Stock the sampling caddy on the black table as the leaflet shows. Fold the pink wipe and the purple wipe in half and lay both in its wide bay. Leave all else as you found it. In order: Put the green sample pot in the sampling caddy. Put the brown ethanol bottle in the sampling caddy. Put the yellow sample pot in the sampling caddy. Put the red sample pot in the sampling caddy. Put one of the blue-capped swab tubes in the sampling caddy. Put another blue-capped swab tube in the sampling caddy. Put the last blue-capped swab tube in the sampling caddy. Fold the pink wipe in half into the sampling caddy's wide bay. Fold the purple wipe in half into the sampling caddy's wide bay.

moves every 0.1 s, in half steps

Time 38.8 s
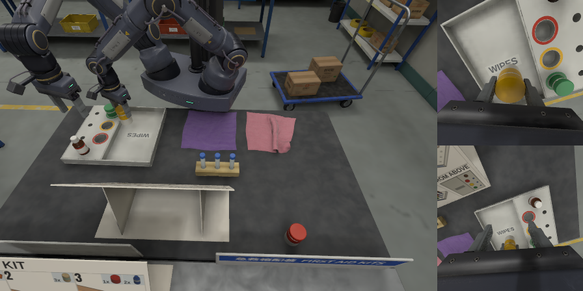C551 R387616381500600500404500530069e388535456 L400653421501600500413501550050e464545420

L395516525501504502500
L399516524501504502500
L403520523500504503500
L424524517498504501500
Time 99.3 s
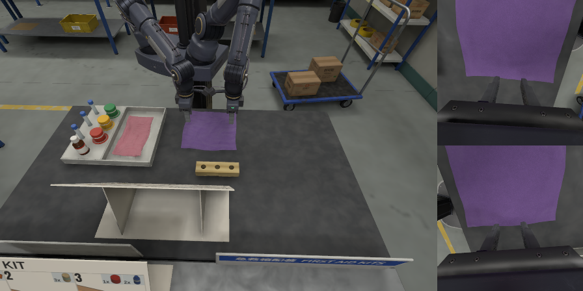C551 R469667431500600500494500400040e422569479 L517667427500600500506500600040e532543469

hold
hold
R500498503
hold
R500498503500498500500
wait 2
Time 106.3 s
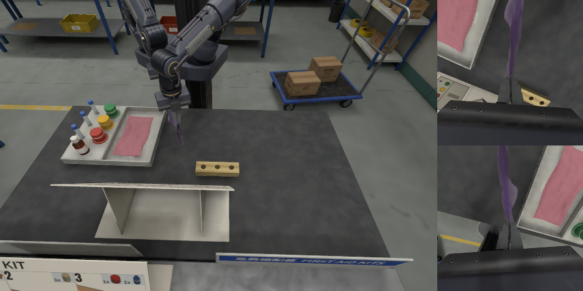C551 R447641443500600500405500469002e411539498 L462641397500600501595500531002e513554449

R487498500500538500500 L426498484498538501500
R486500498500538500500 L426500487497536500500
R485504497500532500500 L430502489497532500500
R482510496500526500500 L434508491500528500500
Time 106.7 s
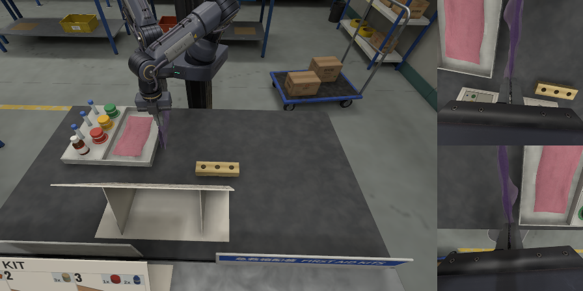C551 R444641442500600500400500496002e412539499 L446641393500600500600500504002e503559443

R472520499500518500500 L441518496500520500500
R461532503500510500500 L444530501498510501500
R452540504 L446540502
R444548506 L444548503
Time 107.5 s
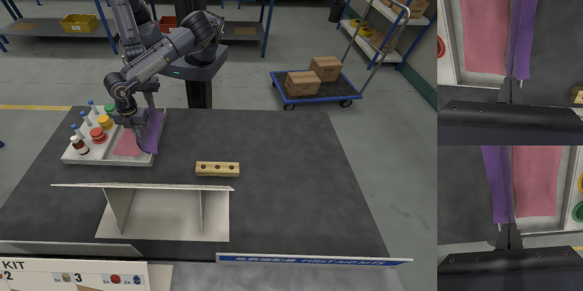C551 R425659442500600500400500505002e404544493 L422659394500600501600500495002e483575436

R441550506 L442550505
R441552506 L442550505
R441552506 L441550503
R441552506 L442550505
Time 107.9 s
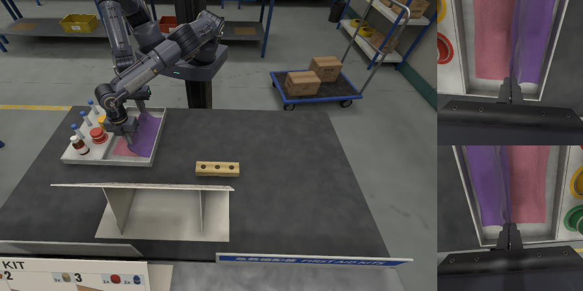C551 R412670442500600499400500505002e398549489 L410670394500600501600500495002e471584435

R444550506 L444548503
R448546505 L450544504
R458536505 L462534504
R474522505501500502522 L477520503500502500522
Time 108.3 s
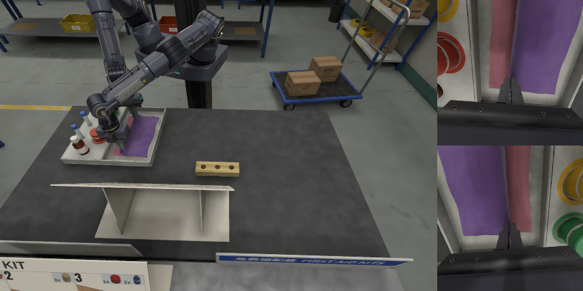C551 R402679443500600500400500505002e392554485 L399679395500600500600500495002e460594437

R488508504 L488506501
R497502502500500500500
hold
hold
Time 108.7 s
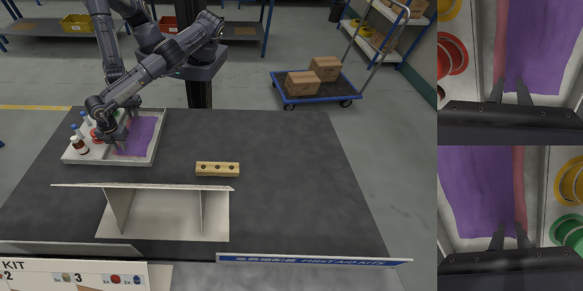C551 R400681443500600500400500505024e391555484 L397680395500600501600500495024e458596438

hold
R501496502
R501486502 L501486502
R501470502 L501468502
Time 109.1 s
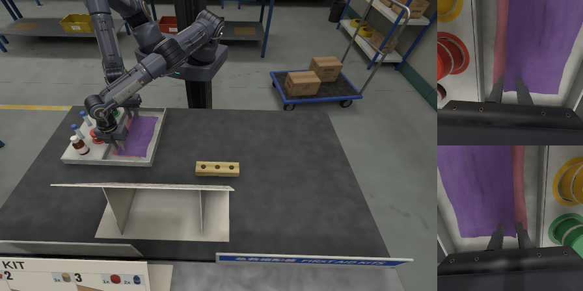C551 R400679443500600500400500505024e391555485 L397679395500600501600500495024e458596438

R501442502 L500440503
R501416502500500500540 L501418504500500500540
R500402503500500500540 L501402504497500500540
R500398503500500500540 L501396502500500500540
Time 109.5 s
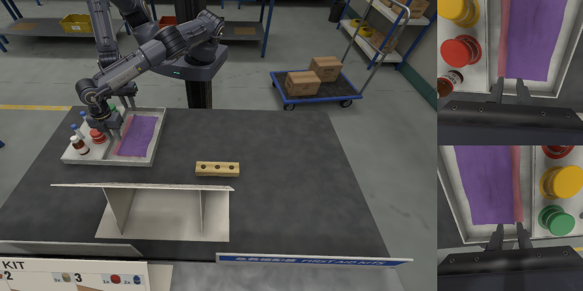C551 R400661443500600500400500505024e390545493 L397661395500600500600500495024e460586439

R501404502500500500540 L501402502500500500540
R501420502500500500540 L501420502500500500540e501472507
R500446500500500500540 L501446504500500500540e498488501
R500466500500500500527 L501466502500500500529e497494502
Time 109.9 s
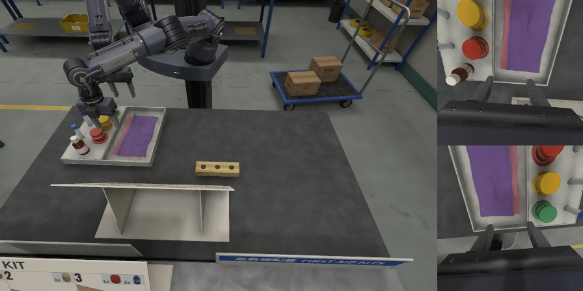C551 R400646443500600499400500505064e388537502 L397646395500600500600500495064e461578440

R501484502 L501484502
hold
R500500503
hold
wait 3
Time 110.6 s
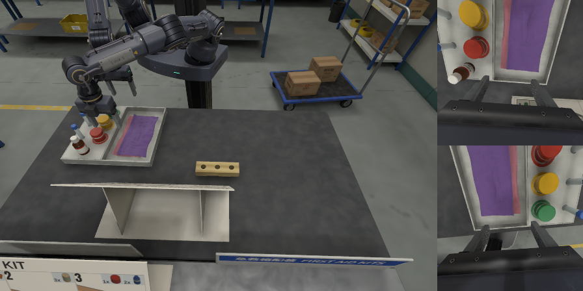C551 R400645443500600500400500505080e388536503 L397645395500600500600500495080e461577440

hold
L504498502
R503500500
hold
R501498502
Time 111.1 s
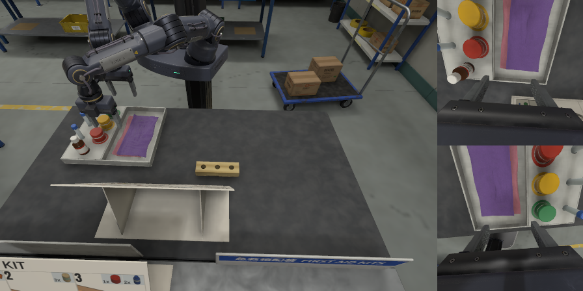C551 R400645443500600500400500505080e388536503 L398645395500600500600500495080e462577440

hold
hold
hold
hold
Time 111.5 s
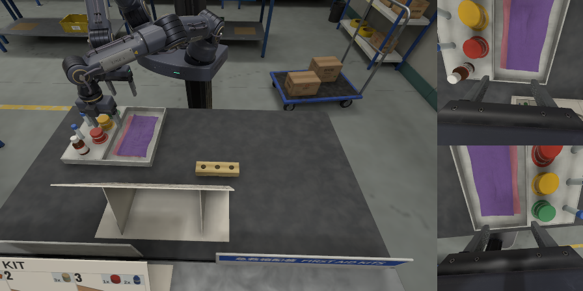C551 R400645443500600500400500505080e388536503 L398645395500600500600500495080e462577440

hold
hold
hold
hold
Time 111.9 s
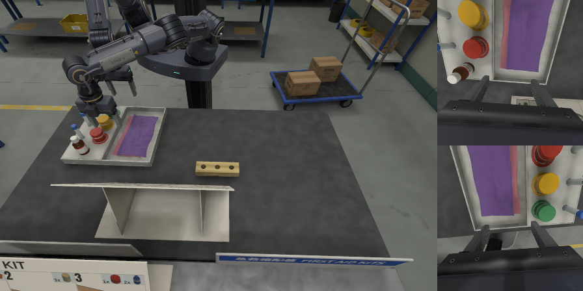C551 R400645443500600500400500505080e388536503 L398645395500600500600500495080e462577440

done
